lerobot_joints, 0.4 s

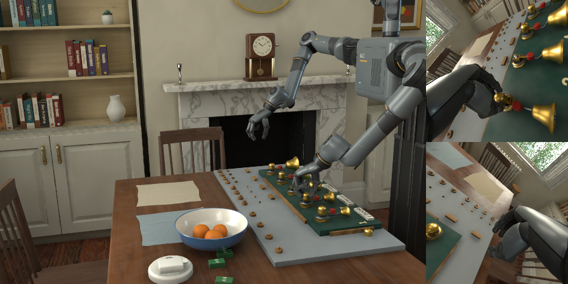R joints 77 91 -124 119 8 -26 101, 505 -322 182, -1 0 -100, 100 4 -1, 31, tips 17 23 123, 26 71 125, 6 71 124, -13 40 67. L joints 53 75 -106 107 -10 -11 85, 466 207 87, 0 0 -100, -76 66 0, 17, tips 15 -29 123, 25 -64 125, 6 -62 124, -13 -41 59. Torso joints 763. Base. Camera 1010 1602 654, -14 -96 -24, -99 15 -3
{"right_j1.pos": 77.2, "right_j2.pos": 91.1, "right_j3.pos": -123.9, "right_j4.pos": 118.8, "right_j5.pos": 8.1, "right_j6.pos": -26.5, "right_j7.pos": 101.4, "right_grip.pos": 32, "right_thumb_x.pos": 17.1, "right_thumb_y.pos": 23.2, "right_thumb_z.pos": 123.3, "right_index_x.pos": 25.7, "right_index_y.pos": 70.8, "right_index_z.pos": 124.6, "right_middle_x.pos": 5.6, "right_middle_y.pos": 70.7, "right_middle_z.pos": 124.4, "right_ring_x.pos": -13.1, "right_ring_y.pos": 40.3, "right_ring_z.pos": 66.8, "left_j1.pos": 52.9, "left_j2.pos": 74.8, "left_j3.pos": -105.8, "left_j4.pos": 106.9, "left_j5.pos": -10.0, "left_j6.pos": -10.8, "left_j7.pos": 84.8, "left_grip.pos": 18, "left_thumb_x.pos": 15.3, "left_thumb_y.pos": -29.3, "left_thumb_z.pos": 123.2, "left_index_x.pos": 25.1, "left_index_y.pos": -64.5, "left_index_z.pos": 125.1, "left_middle_x.pos": 5.6, "left_middle_y.pos": -61.8, "left_middle_z.pos": 124.3, "left_ring_x.pos": -13.3, "left_ring_y.pos": -40.6, "left_ring_z.pos": 59.4, "t1.pos": 762.7, "forward.pos": 0.0, "left.pos": 0.0, "turn_left.pos": 0.0}

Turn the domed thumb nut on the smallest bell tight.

{"right_j1.pos": 77.3, "right_j2.pos": 91.3, "right_j3.pos": -124.0, "right_j4.pos": 119.0, "right_j5.pos": 8.1, "right_j6.pos": -26.6, "right_j7.pos": 101.4, "right_grip.pos": 32, "right_thumb_x.pos": 17.0, "right_thumb_y.pos": 22.9, "right_thumb_z.pos": 123.3, "right_index_x.pos": 25.7, "right_index_y.pos": 71.1, "right_index_z.pos": 124.4, "right_middle_x.pos": 5.6, "right_middle_y.pos": 70.6, "right_middle_z.pos": 124.5, "right_ring_x.pos": -13.2, "right_ring_y.pos": 40.2, "right_ring_z.pos": 66.6, "left_j1.pos": 63.9, "left_j2.pos": 65.6, "left_j3.pos": -112.8, "left_j4.pos": 84.6, "left_j5.pos": -22.5, "left_j6.pos": 35.3, "left_j7.pos": 63.7, "left_grip.pos": 3, "left_thumb_x.pos": 20.2, "left_thumb_y.pos": -54.3, "left_thumb_z.pos": 114.2, "left_index_x.pos": 24.1, "left_index_y.pos": -48.2, "left_index_z.pos": 119.8, "left_middle_x.pos": 5.6, "left_middle_y.pos": -50.7, "left_middle_z.pos": 119.4, "left_ring_x.pos": -13.3, "left_ring_y.pos": -41.9, "left_ring_z.pos": 56.9, "t1.pos": 762.4, "forward.pos": -0.1, "left.pos": 0.0, "turn_left.pos": 0.0}
